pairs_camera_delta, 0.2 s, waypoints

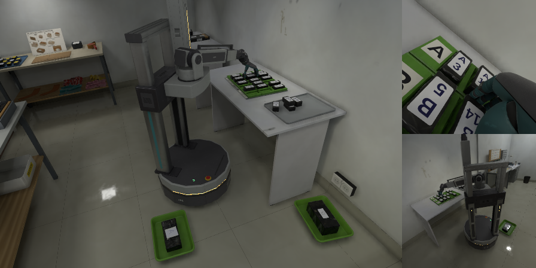R 427 -504 2099, 6 82 57, 96 -21 19, 87, tips 15 -2 122, 21 101 120, 4 99 123, -13 99 119, -28 96 102. Base. Camera 1587, -8 -82 -57

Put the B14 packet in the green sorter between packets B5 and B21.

position x=+0 y=+4 z=+3 grip=-15 thumb thumb_x=-1 thumb_y=+12 thumb_z=+0 index index_x=+0 index_y=-3 index_z=+1 middle middle_x=+0 middle_y=-5 middle_z=+1 ring ring_x=+0 ring_y=-3 ring_z=+1 little little_x=+0 little_y=+0 little_z=+0
